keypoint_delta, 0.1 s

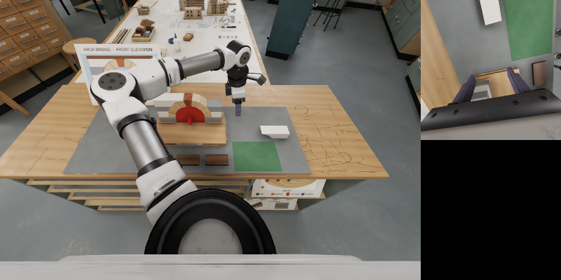R 114 475 505, 13 99 0, 0 0 -100, 68. Base. Head 0 55. Camera 633, 0 82 57, 100 0 0

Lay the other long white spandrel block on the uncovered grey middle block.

R557516492491502500491502500 B500500500
